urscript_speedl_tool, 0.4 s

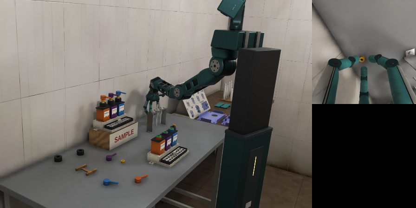R 3 658 2084, -8 100 4, 11 5 -99, 27, tips 0 -21 152, 19 11 152, -19 11 152. Base. Camera 702, 2 28 96, 100 -6 0

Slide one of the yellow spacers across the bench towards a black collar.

speedl(in_tool([-0.020, -0.005, 0.002, 0.00, 0.01, -0.01]), a=5)
rq_move(209)
set_thumb([0.000, 0.000, 0.000])
set_index([0.000, 0.000, 0.000])
set_middle([0.000, 0.000, 0.000])
set_base([0.000, 0.000, 0.000])
